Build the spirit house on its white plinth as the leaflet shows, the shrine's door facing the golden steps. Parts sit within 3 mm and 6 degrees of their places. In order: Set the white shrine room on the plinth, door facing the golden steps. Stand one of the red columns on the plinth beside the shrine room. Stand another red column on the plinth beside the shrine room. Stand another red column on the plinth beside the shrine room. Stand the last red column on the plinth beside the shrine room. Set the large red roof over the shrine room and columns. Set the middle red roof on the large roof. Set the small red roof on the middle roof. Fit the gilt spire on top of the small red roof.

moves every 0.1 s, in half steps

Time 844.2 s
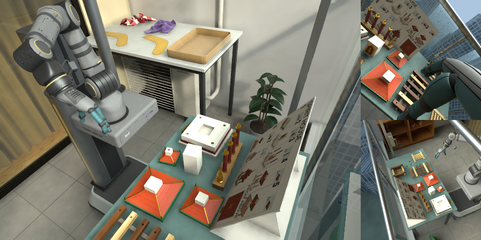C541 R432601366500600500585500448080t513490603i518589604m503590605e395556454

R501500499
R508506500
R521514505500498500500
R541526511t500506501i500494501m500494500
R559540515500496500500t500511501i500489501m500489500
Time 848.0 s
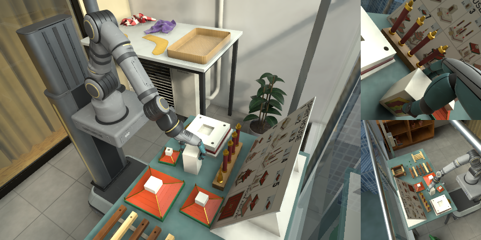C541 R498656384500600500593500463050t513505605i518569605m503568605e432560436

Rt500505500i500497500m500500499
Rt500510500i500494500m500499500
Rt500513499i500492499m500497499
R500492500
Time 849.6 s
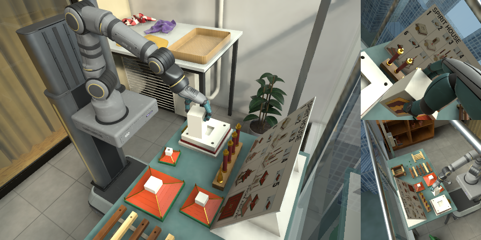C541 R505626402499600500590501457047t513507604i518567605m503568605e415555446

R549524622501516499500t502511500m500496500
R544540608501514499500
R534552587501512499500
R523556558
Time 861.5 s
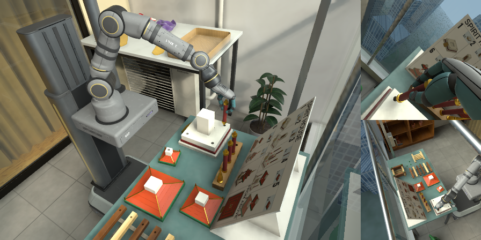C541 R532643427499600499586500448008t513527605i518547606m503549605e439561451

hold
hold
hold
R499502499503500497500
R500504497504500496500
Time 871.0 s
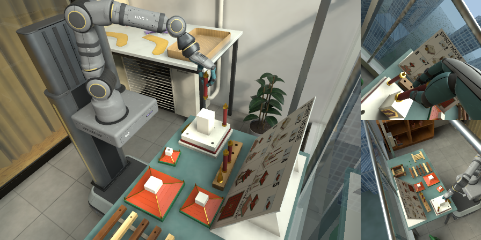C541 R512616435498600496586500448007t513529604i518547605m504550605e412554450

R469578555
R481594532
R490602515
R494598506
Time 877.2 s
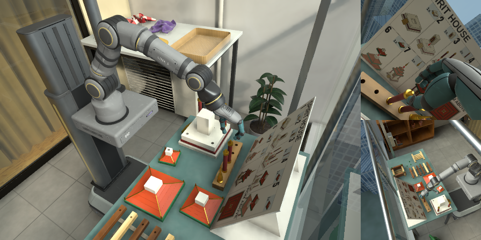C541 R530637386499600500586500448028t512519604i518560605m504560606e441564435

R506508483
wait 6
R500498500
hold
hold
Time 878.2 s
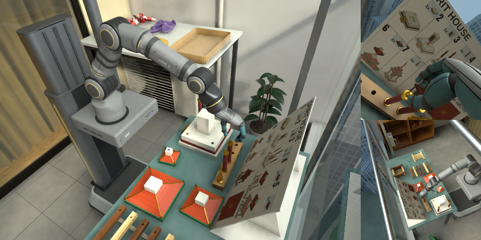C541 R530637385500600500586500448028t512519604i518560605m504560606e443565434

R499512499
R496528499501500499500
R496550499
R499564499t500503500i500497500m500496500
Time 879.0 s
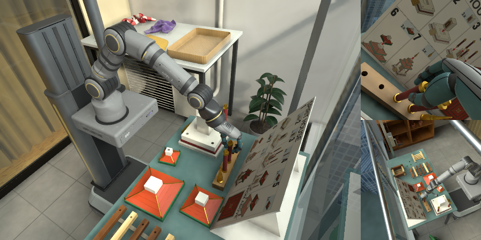C541 R530652385500600500586500448015t513525605i518554605m504552606e446569432

R499524499t500504500i500495500m500494500
Rt500504500i500495500m500494499
Rt500499500i500495500m500498499
Rt500503499i500498499m500499499
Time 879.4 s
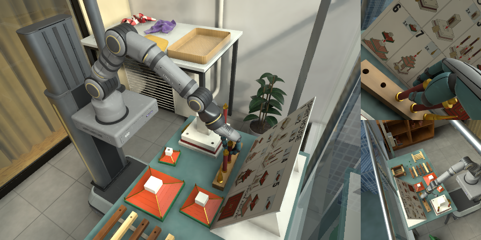C541 R530654385500600500586500448010t513526605i518549606m504548605e447569431

Rt501508497i499497498m500498499
Ri499498499
Rt500506499
Rt500505499
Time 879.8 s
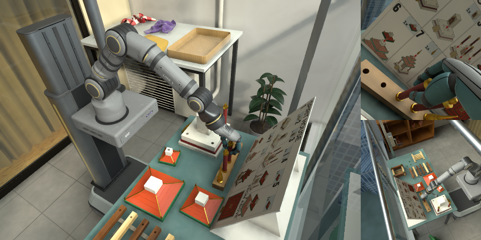C541 R530654385500600500586500448009t513527604i517550605m504548605e447569431

R500498500i500497499
R500488500
R500474500
R500452500
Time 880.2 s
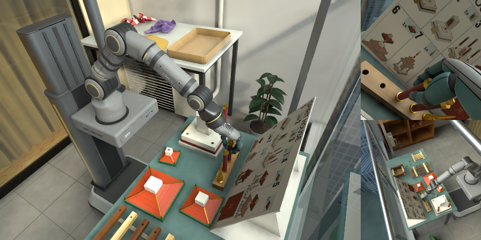C541 R530652385500600500586500448009t513527604i518550605m504548605e447569431

R500434500
R496416504
R491402511
R477398531
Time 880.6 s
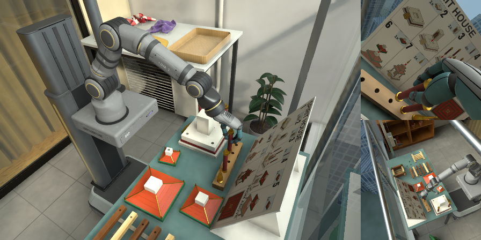C541 R529639386500600500586500448009t513527604i518550605m504548606e443566434

R462402550
R447418568
R441440577500500500500
R447470571t500507498i500496499
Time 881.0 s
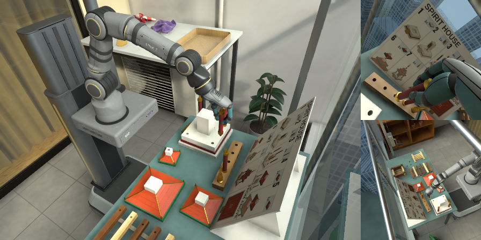C541 R522626397501600500586499448009t513527604i518550605m504548606e432559441

R457500556
R471534536
R484558521t500505499i500497499
R493572510
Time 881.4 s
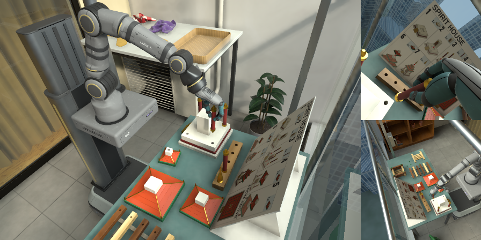C541 R517631403501600500586499448009t513527604i518549605m504548606e426557444

R497576503
R497564500m500498499
R499550499
R500530500
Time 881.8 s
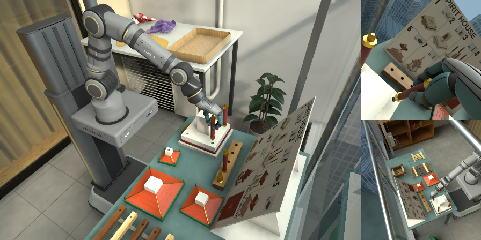C541 R517641403500600500586500448009t512527605i518549605m503548606e430558443

hold
hold
hold
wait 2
R500502497497500500500
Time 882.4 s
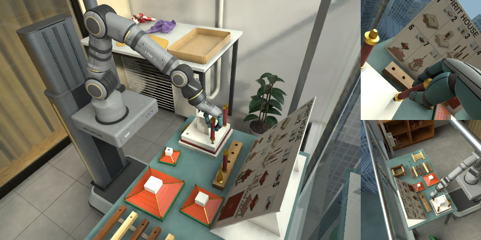C541 R517643403500600500586500448009t512527605i518549605m503548605e431558443

R499504496
R499508496
R500510497
R500514497
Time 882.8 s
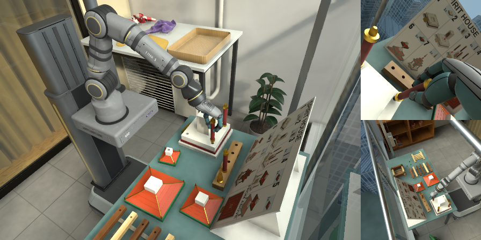C541 R517644403500600499586499448009t512527605i518549605m503548605e431558443

R501514499
R499516499
R499516499
R499516499
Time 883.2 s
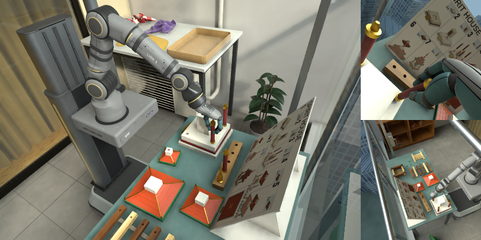C541 R517646403500600499586499448009t512527605i518549605m503548605e432559443

R500512500
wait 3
R500502497t500503499i500499499m500499500
Rt500499500i500500501m500500501
Ri500501500m500501500
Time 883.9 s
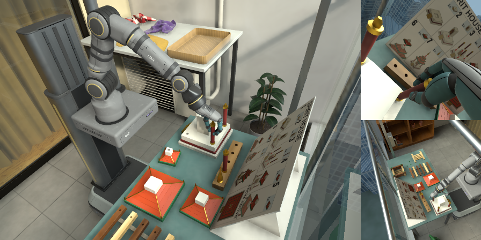C541 R517648403500600499586499448010t512526605i518550606m503549606e433559443

Rt500498500i500502500m500502500
Rt500498500i500502499m500503499
Rt500497500i500503500m500503500
Rt500492500i500508500m500510500
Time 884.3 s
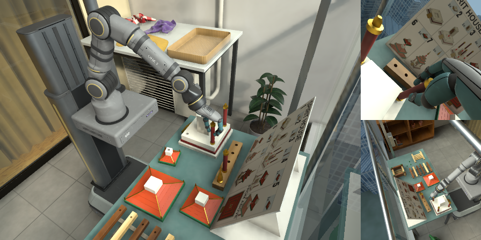C541 R517648403500600499586499448016t512524605i518553605m503552606e433559443

Rt500494500
hold
Rt500499500
Ri499501500
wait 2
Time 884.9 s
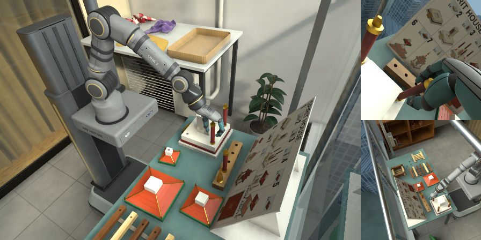C541 R517648403500600499586499448028t512518605i517560605m503560606e433559443

hold
R500484500
R500468500
R500444497
R500426494
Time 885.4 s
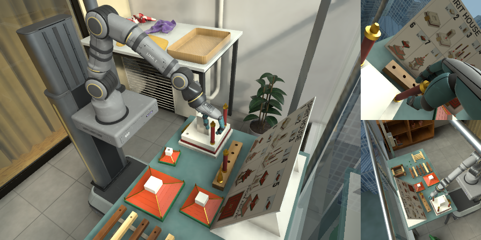C541 R517645403501600499586499448028t512518605i517560605m503560606e431558443

R503414486500502500500
R508412473500506500500
R513424454500512500500
R518444435501518501500
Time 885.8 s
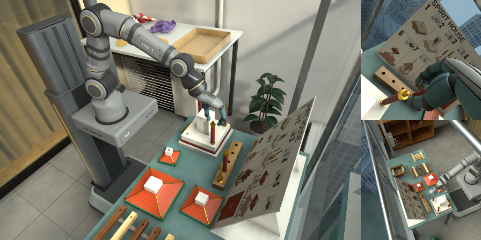C541 R518631399501600499584499446028t512518605i517560605m503560606e428557443

R524468416501522501500
R528492403501526501500
R529518397501528499500
R528536403501526499500
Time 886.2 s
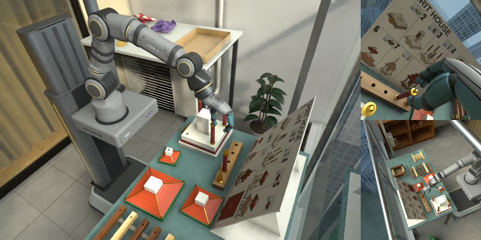C541 R522628385500600500576500435028t512518605i517560605m503560606e435561439

R521544424500520500500
R514544448500514500500
R506538472
R503530486
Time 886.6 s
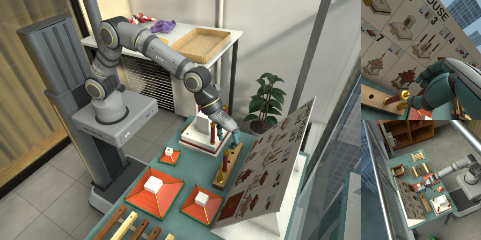C541 R525634375499600500570501429028t512519605i517560605m503560606e443565435

R500520494
R500510497
hold
hold
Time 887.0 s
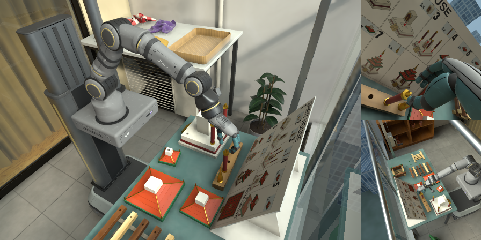C541 R525637375500600500570500428028t512519605i517560605m503560606e444566434

hold
R500514500
R500530500
R499552499
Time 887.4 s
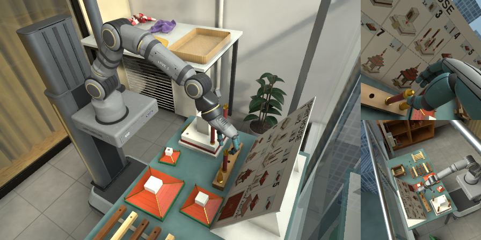C541 R525640375500600500570500428028t512519605i517560605m503560606e444566434

R499566499t501504500i500497500m500496500
R499570499t501506500i500495500m500494500
R499566499t500506500i500495500m500494500
R500552500t500505500i500495500m500494500
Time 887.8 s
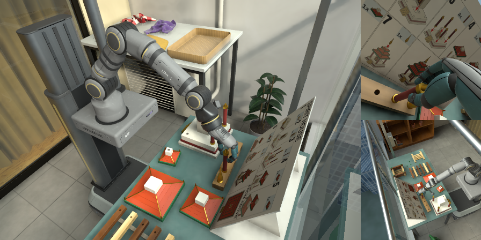C541 R525650375500600500570500428018t513524605i517555605m503554606e447569433

R499540499t500505500i500495500m500494500
Rt500505500i500495500m500494500
R499512499t500505500i500495500m500494500
Rt500500499i500494500m500499500
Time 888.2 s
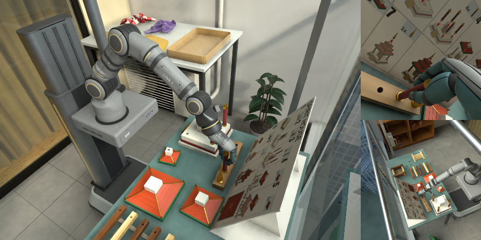C541 R525654375500600500570500428009t513527605i517550606m503548606e449570433

Rt500505498i500498499m500498499
Rt501509497i500497498m500498498
hold
Ri500496499m500497499
hold
R501498499
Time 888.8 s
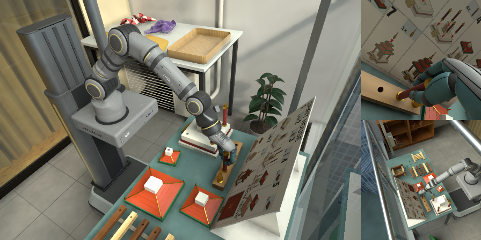C541 R525654375500600500570500428008t513528604i518550606m503548606e449570433

R501490499
R501476499
R500454500
R499436499
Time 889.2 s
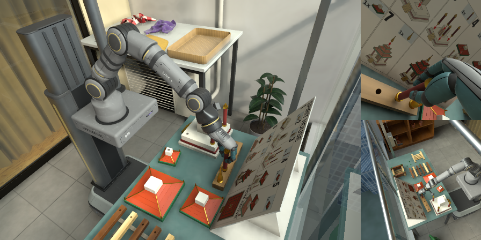C541 R525650375500600500570500428008t513528604i518550606m503548606e448570433

R499414499
R497398500500502500500
R494390508500504500500
R484394521500508500500
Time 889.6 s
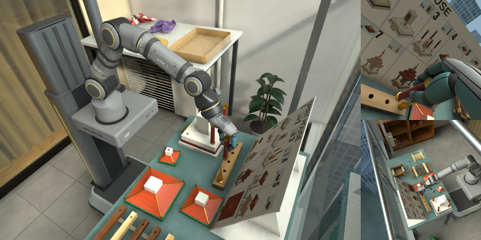C541 R525635375500600500569500427008t513528604i518550606m503548606e443566435

R470408541500514500500
R454422561500522500500
R438440582500530500500
R428456595500534500500
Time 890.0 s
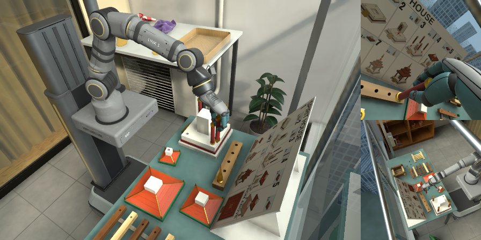C541 R517623385500600500560500420008t513528604i518550606m503548606e435560442

R421472605500538500500
R418486608500538500500t500507498i499495498
R416504609501540501500
R419518606501538501500
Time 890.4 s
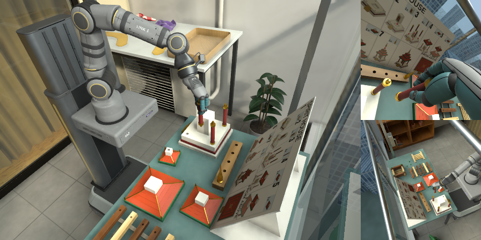C541 R505621403501600500542500409008t513528604i517550605m503548606e420555448

R426536596501536501500
R436552584499530501500
R452568563499522501500
R468578542499516501500
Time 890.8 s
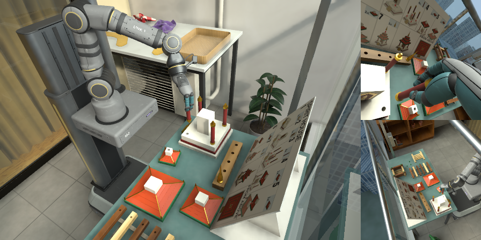C541 R495629415501600500527499404008t513528604i517550605m503548606e412554449

R483580522
R491576511501504501500
R496562504
R497546500
